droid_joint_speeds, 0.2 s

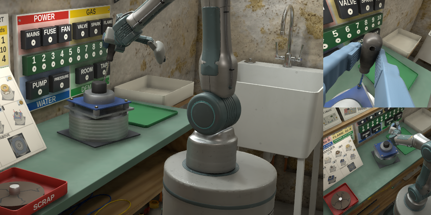R joints 16 -2 130 -106 39 -40, 490 -291 314, 52 -78 -36, -86 -47 -21, 31. Torso joints 75. Base. Camera -357 1470 632, 34 -90 -27, -93 -36 4

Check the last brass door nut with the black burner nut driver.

[-0.09, 0.07, -0.10, 0.15, 0.08, -0.24, 1.00, 0.000, 0.000, 0.000, 0.00]
